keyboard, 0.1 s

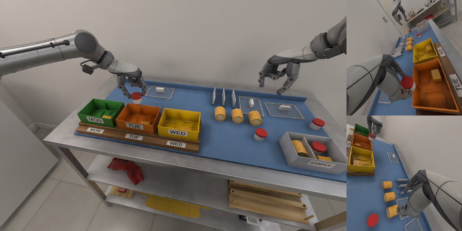R 334 271 445, 0 100 0, -57 0 82, 27, tips 14 21 134, 16 81 135, 7 47 80, -11 43 71. L -151 343 506, 8 100 3, -97 9 -24, 22, tips 14 -24 134, 16 -77 135, 7 -49 67, -11 -47 60. Base. Head 0 42. Camera 487, 0 67 74, 100 0 0

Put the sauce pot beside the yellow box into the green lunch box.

L> a22 f1 s1 x15
